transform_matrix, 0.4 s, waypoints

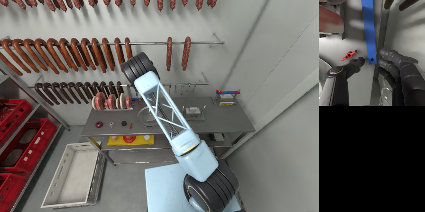R 861 234 34, 4 4 -100, 100 -9 4, 38, tips 0 -32 176, 30 29 178, 0 29 178, -30 29 178. Camera 17 191 856, 64 -11 -76, -16 -99 0
matrix: 0.087 0.995 0.042 0.861 0.995 -0.089 0.041 0.234 0.044 0.038 -0.998 0.034; gripper: 0.038; thumb: 0.000 -0.032 0.176; index: 0.030 0.029 0.178; middle: 0.000 0.029 0.178; ring: -0.030 0.029 0.178

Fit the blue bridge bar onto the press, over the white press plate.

matrix: 0.086 0.995 0.043 0.862 0.995 -0.088 0.042 0.235 0.045 0.040 -0.998 0.024; thumb: 0.000 -0.031 0.176; middle: 0.000 0.030 0.178
